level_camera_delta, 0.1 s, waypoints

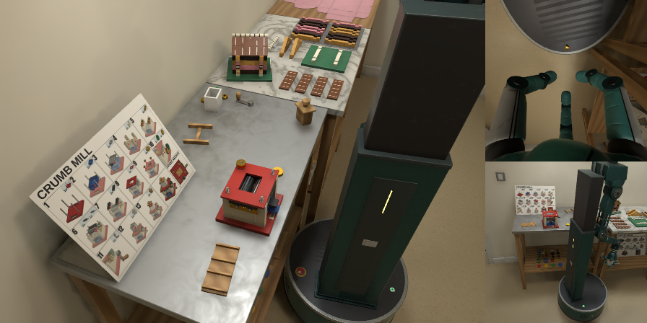R 541 1124 1064, 0 100 0, -61 0 79, 37, tips 0 -27 152, 23 13 152, -23 13 152. Base. Camera 1700, 0 69 72, 100 0 0

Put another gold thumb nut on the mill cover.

R500540500500499500501i500500500m500500500 B500500500
